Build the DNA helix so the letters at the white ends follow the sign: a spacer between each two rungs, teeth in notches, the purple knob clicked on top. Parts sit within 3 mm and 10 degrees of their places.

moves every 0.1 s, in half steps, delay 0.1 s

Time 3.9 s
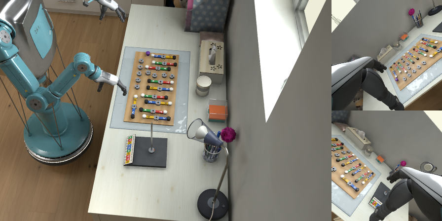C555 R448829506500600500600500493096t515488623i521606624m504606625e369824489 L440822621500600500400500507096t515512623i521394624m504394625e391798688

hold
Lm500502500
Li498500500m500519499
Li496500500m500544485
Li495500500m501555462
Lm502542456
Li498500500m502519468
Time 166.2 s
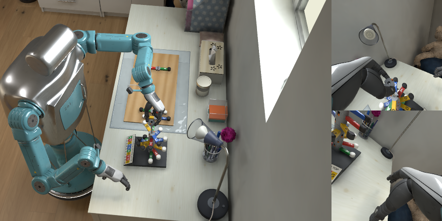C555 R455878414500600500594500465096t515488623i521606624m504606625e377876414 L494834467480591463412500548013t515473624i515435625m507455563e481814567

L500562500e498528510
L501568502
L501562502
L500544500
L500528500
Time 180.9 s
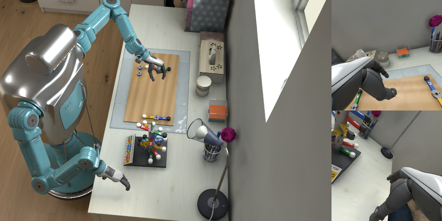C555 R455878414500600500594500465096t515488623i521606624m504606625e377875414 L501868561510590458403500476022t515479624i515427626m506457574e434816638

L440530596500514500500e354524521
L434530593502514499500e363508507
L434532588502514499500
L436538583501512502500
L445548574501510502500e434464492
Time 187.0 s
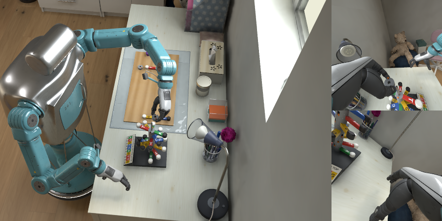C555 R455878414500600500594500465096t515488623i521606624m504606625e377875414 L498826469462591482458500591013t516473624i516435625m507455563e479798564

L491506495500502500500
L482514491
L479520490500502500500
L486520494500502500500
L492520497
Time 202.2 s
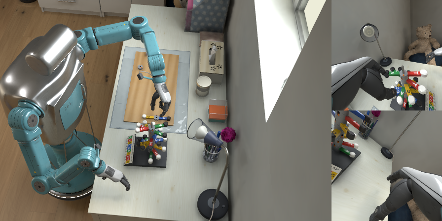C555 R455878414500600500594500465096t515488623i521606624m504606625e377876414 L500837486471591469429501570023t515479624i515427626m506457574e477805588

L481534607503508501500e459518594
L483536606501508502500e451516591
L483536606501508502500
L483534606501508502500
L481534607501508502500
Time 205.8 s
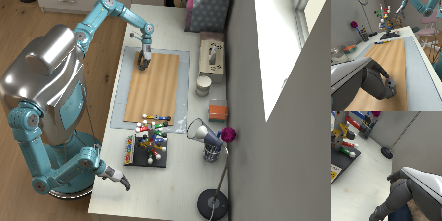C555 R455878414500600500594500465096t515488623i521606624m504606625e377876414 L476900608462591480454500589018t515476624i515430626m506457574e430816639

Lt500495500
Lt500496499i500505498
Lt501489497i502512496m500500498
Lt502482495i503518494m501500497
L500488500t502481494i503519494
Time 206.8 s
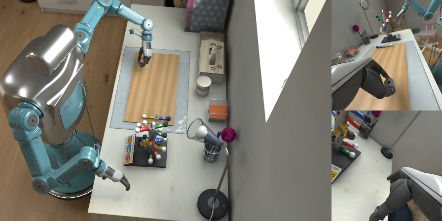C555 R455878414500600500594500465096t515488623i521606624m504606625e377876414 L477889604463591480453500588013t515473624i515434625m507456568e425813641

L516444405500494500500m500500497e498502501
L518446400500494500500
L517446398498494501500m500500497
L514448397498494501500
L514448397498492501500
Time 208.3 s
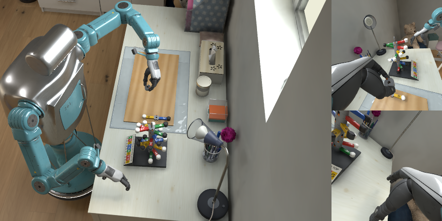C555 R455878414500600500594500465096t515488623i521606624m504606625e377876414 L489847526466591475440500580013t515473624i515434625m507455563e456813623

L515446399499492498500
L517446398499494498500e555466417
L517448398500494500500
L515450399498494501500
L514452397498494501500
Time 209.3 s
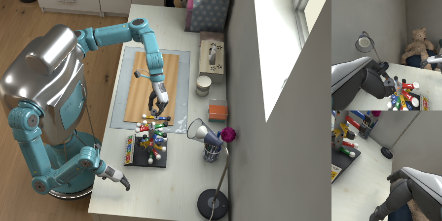C555 R455878414500600500594500465096t515488623i521606624m504606625e377876414 L497825474469591471432500573013t515473624i515434625m507455563e479800577

L503502483e501498484
hold
hold
hold
L493504495
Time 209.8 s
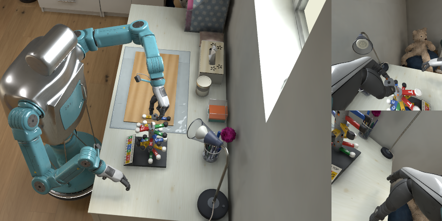C555 R455878414500600500594500465096t515488623i521606624m504606625e377876414 L498826470470591471431500573013t515473624i515434625m507455563e479799572

L486512489
L484518486500502500500
L488520488
L492522493500502500500
L496522497
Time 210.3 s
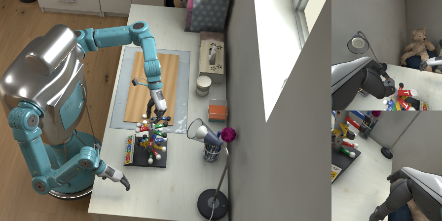C555 R455878414500600500594500465096t515488623i521606624m504606625e377876414 L495829468469591471432501573013t515473624i515434625m507455563e479800570

L500520500
L500520500
L500520500
L500520500
L500518500
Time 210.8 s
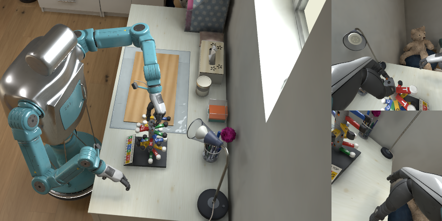C555 R455878414500600500594500465096t515488623i521606624m504606625e377876414 L494835467469591471432501574013t515473624i515434625m507455563e480803571

L500518500
L500518500
L500518500
L500516500
L500514500
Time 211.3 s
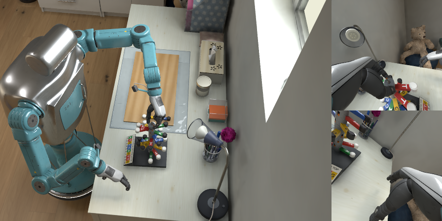C555 R455878414500600500594500465096t515488623i521606624m504606625e377876414 L494839467469591471432501574013t515473624i515434625m507455563e480805571

hold
hold
hold
Lt500491498i502510498
Lt501500500i500501500
Lt500501500i500499500
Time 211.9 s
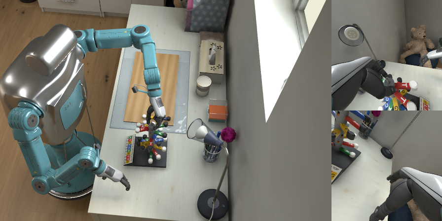C555 R455878414500600500594500465096t515488623i521606624m504606625e377876414 L494841467469591471432501574013t515473624i515433626m507455563e480806571

Lt500501500i500499500
Lt500502500i500498500
Lt500502500i500498500
Lt500505500i500495500m500501504
Lt500503500i500496500m500502507
Lm500501509
hold
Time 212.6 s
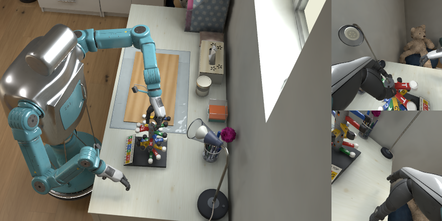C555 R455878414500600500594500465096t515488623i521606624m504606625e377876414 L494841467469591471432501574021t515478624i515428626m507457566e480806571

L504490503m500499504
L508472507
L520460519m500500502e497480508
L536462536e496480520
L540484554500504500500
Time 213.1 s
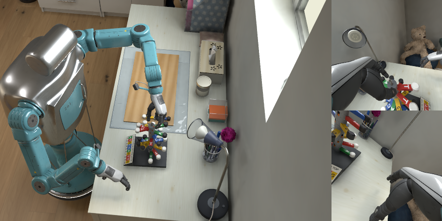C555 R455877414500600500594500465096t515488623i521606624m504606625e377876414 L496836469469591471432500574022t515479624i515427626m507457573e480804572

L533522571500508500500
L520554577500512500500
L511570577500512500500
L506576575501514502500
L504578576501514502500
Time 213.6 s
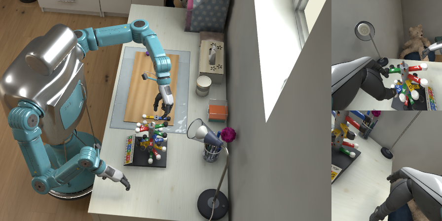C555 R455878414500600500594500465096t515488623i521606624m504606625e377875414 L503843486468591473438501578022t515479624i515427626m507457574e478810586

L504580576500514500500
L504580576500514500500e477534554
L502580572500514500500
L502580568500512500500
L501580560502512499500
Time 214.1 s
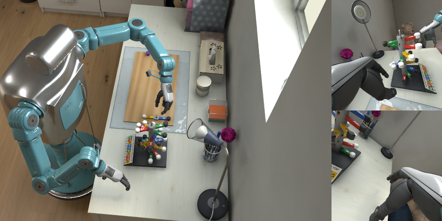C555 R455878414500600500594500465096t515488623i521606624m504606625e377876414 L504863506464591477448501585022t515479624i515427626m507457574e473821600

L501580551502510499500
L499580538500508500500
L495580527501506502500
L495572516
L496558504e497518495
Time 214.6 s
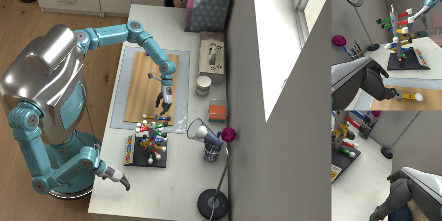C555 R455878414500600500594500465096t515488623i521606624m504606625e377876414 L504884518462591481455501589022t515479624i515427626m507457574e468830605

L497538499
hold
hold
hold
L492516497
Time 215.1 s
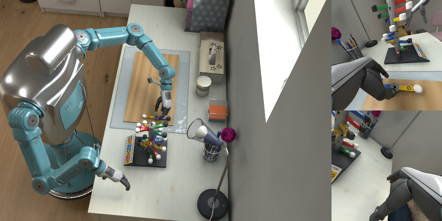C555 R455878414500600500594500465096t515488623i521606624m504606625e377875414 L503893519462591481456500590022t515479624i515427626m507457574e468833604

L486530494
L486536494
L493532495t500498500i500504500
L497522499t500496500i500507500
L500510500t500496500
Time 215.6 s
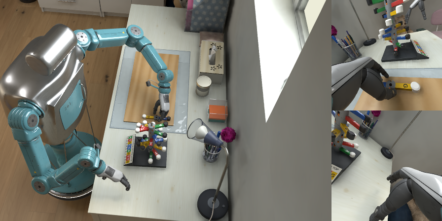C555 R455878414500600500594500465096t515488623i521606624m504606625e377876414 L501899518462591481455500590021t515479624i515427626m507457574e468836603

L500502500t500496500i500506499
Lt500496500
Li501506499
Lt501490498i502513497m500500497
Lt501483495i503519494
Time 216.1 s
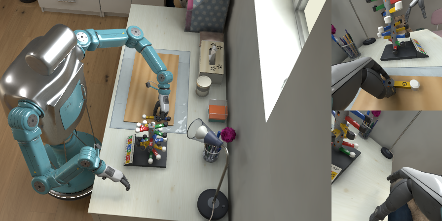C555 R455878414500600500594500465096t515488623i521606624m504606625e377875414 L501900518462591481456500590015t515475625i515434625m507457574e468837603

L500488500t502481494i503519493m500500497
L500468500t502480494i503520493m500500497
L501444497499498498500i503519494m500500497
L500426496500496500500m500500497
L499412489500488500500m500500497e503454516
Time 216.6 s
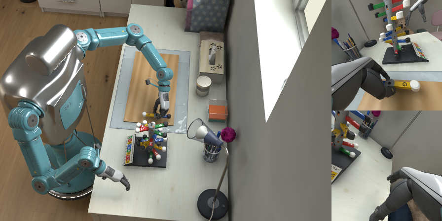C555 R455878414500600500594500465096t515488623i521606624m504606625e377876414 L501892517463591481455500589013t515474624i515435625m507457569e468834604

L499404480500478500500e503448516
L497398472498472501500m500500497e503448514
L498394468498468501500
L497392466500464500500m500500497
L497390466501462502500
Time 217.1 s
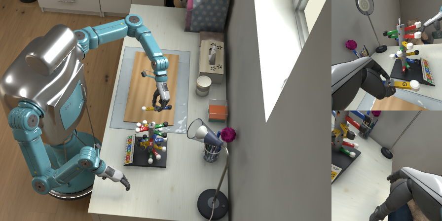C555 R455878414500600500594500465096t515488623i521606624m504606625e378876414 L500867511468591473436501577013t515474624i515435625m507457565e468822608

L497392466499462503500
L498392463498464501500m500499499
L497398457500462500500e518446464
L496404446500462500500e523440446
L496418433498462501500
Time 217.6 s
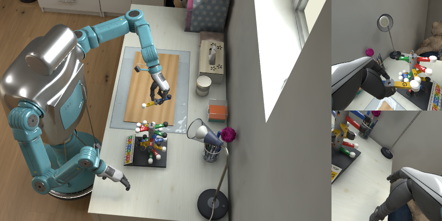C555 R455877414500600500594500465096t515488623i521606624m504606625e378876414 L500839501479591464414501552013t515474624i515435625m507456563e472809603

L496434419498460501500
L495454409500462500500
L494472402500466500500
L495486413498472501500
L496496433498480501500e503482425
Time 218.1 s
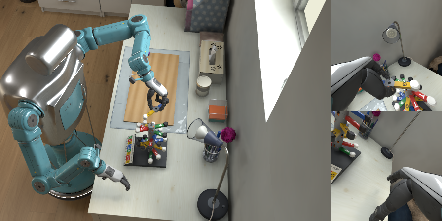C555 R455878414500600500594500465096t515488623i521606624m504606625e377876414 L499826478491591459402500522013t515474624i515435625m507456563e478797579

L499500458500488500500e499484452
hold
hold
hold
hold
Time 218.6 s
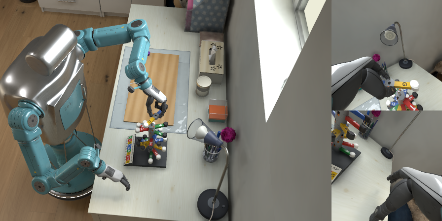C555 R455877414500600500594500465096t515488623i521606624m504606625e378876414 L499826471494591458401500514013t515474624i515435625m507456563e478794568

L492506493500498500500
L485510487
L479514484500498500500
L481514485500498500500
L486518489500498500500
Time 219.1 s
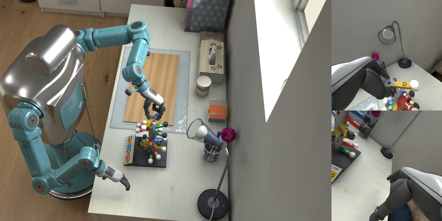C555 R455878414500600500594500465096t515488623i521606624m504606625e377876414 L496828469495591458401500513013t515474624i515435625m507456563e478795566

L493520495
L497520499
L500518500
L500518500
L500518500
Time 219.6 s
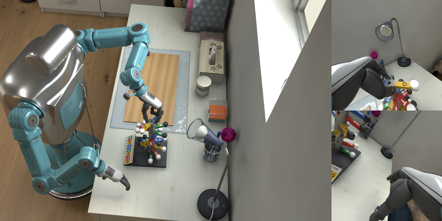C555 R455878414500600500594500465096t515488623i521606624m504606625e377876414 L495833468495591458401500512013t515474624i515435625m507456563e479797564

L500518500
L500516500
L500514500
L500512500
hold
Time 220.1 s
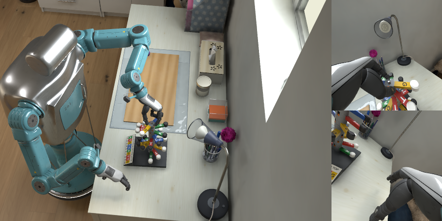C555 R455878414500600500594500465096t515488623i521606624m504606625e377876414 L495837468495591458401500512013t515474624i515435625m507456563e479799564

L500502500
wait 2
Lt501490498i501510498
Lt499500500i500501500
Lt500501500i500499500
Lt500502500i500499500
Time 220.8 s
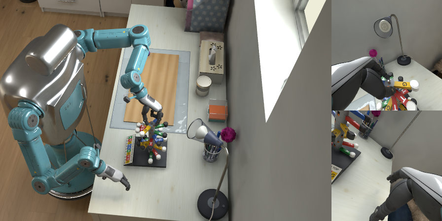C555 R455878414500600500594500465096t515488623i521606624m504606625e377876414 L495837468495590458401500512015t515475624i515434626m507456563e479800564

Lt500502500i500498500
Lt500502500i500498500
Lt500504500i500494500m500501504
Lt500503500m500501506
Lt500501500m499499507
Lm499500506
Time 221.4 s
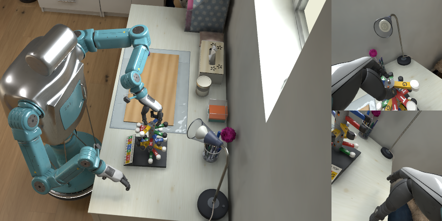C555 R455878414500600500594500465096t515488623i521606624m504606625e377876414 L495838468495591458401500512022t515480624i515428626m507457567e479800564

L502490504m499500505
L501470511m500500502
L503458530m500500502e495476527
L504460554m500500502e493474550
L508474579502502499500
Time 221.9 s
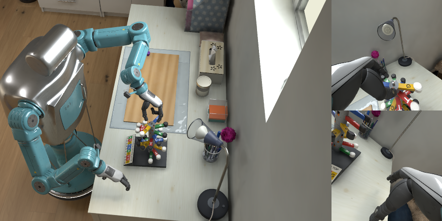C555 R455878414500600500594500465096t515488623i521606624m504606625e377876414 L495832472495591458401500512023t515479624i515427626m506457573e479797567

L508496594504504500500
L507516604506506499500
L506526606509506500500
L505530609511506499500
L505532609511508499500e462518599
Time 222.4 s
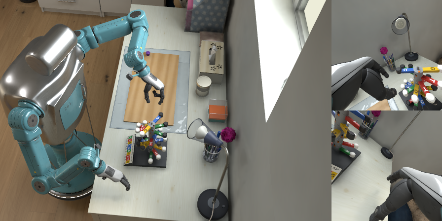C555 R455878414500600500594500465096t515488623i521606624m504606625e377876414 L497833497494592462401500516022t515479624i515427626m506457574e476799590

L505532609508508498500
L502532608508508498500
L500534609509508500500
L500534609511508499500
L499532607510508497500
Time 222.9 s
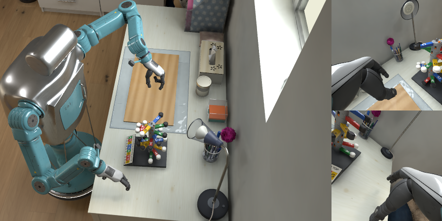C555 R455878414500600500594500465096t515488623i521606624m504606625e377876414 L498842526493595470403501523022t515479624i515427626m506457574e463806616

L498532608510506497500
L498532608508506498500
L496532609509508500500
L496532609511508499500
L493532608510508497500
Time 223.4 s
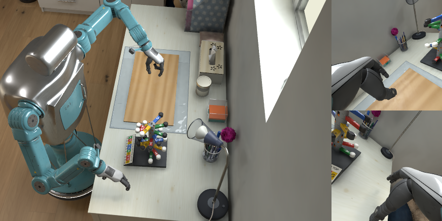C555 R455878414500600500594500465096t515488623i521606624m504606625e377876414 L497850555493597478404500529022t515479624i515427626m506457574e441812634

L493532608510508497500e412514534
L491532609508508498500e415516526
L491532609508508498500e418518520
L491532609509508496500
L489534608509508496500
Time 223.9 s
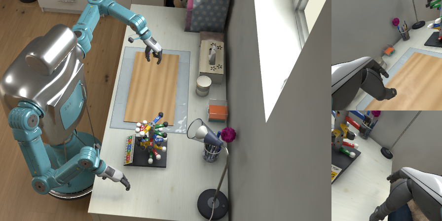C555 R455877414500600500594500465096t515488623i521606624m504606625e377876414 L495859583495599485407500536022t515479624i515427626m506457574e418816642

L489534608510506497500
L487532609510506497500
L487532609510508497500e455512500
L486534607509508496500e463516498
L487536605507508496500e472514498
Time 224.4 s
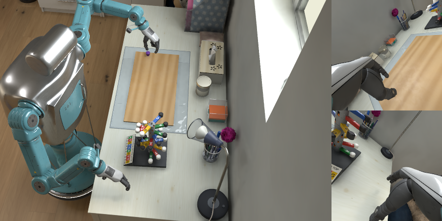C555 R455878414500600500594500465096t515488623i521606624m504606625e377876414 L492867612497600493409500542022t515479624i515427626m506457574e403818643

L488540597507508496500e481512498
L488548588508508498500e490514498
L489560572508506498500e492518497
L492570551505504497500
L492570529504502498500
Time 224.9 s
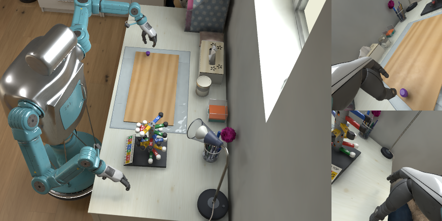C555 R455878414500600500594500465096t515488623i521606624m504606625e377876414 L489880634499600498412500547022t515479624i515427626m506457574e399822643

L495558509
L497538499
L499518498
hold
hold
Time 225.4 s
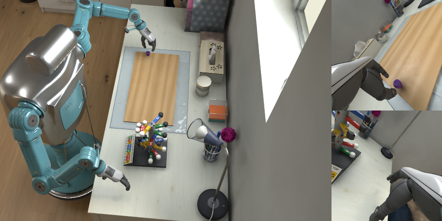C555 R455878414500600500594500465096t515488623i521606624m504606625e378876414 L488891637500600499412500548022t515479624i515427626m506457574e400825642

hold
L496514491
L493528486
L494536487
L496532493t500498500i500505499
L498520496t500492500i500510499
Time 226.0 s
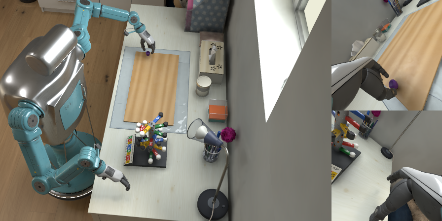C555 R455878414500600500594500465096t515488623i521606624m504606625e378876414 L487896635500600500412500548022t515479624i515427626m506457574e400825642

L500508500t500488500i500512500
Lt500499500i500501500
L500502500t500494498i501506498m500500499
L500502500t501487496i502513495m500500497
Lt502481494i503518494
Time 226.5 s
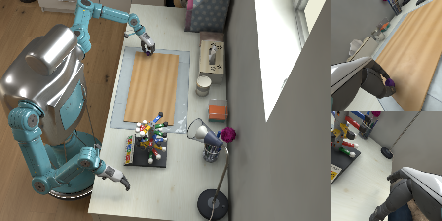C555 R455878414500600500594500465096t515488623i521606624m504606625e378876414 L487898634500600500412500548012t515473624i515435625m506457574e400826642

Lt502483495m500500497
L500488500t502483495m500500497
L500466500m500500497
L501448488m500500497e488488499
L506436468m500500497e489484501
